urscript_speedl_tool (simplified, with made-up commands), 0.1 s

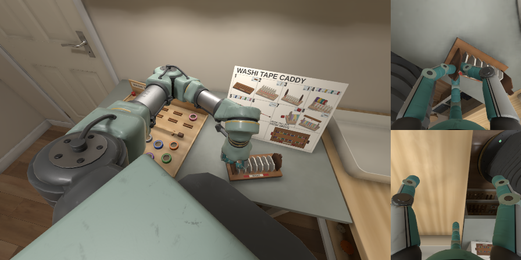R 535 443 -178, 0 100 0, -75 0 66, 142, tips 0 -82 147, 71 41 147, -71 41 147. L 143 509 256, 12 99 5, 44 -10 89, 10, tips 0 14 147, 6 -5 145, -14 -9 147. Base. Head 42 52. Camera 594, 0 78 62, 100 0 0

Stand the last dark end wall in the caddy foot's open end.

right: speedl(in_tool([0.000, 0.000, 0.000, 0.00, 0.00, 0.00]), a=5)
right: rq_move(0)
right: set_thumb([0.000, 0.000, 0.000])
right: set_index([0.000, 0.000, 0.000])
right: set_middle([0.000, 0.000, 0.000])
left: speedl(in_tool([0.001, 0.002, 0.007, 0.07, -0.01, 0.00]), a=5)
left: rq_move(255)
left: set_thumb([0.000, 0.000, 0.000])
left: set_index([0.000, 0.000, 0.000])
left: set_middle([0.000, 0.000, 0.000])
set_base([0.000, 0.000, 0.00])
set_head([0.00, 0.00])
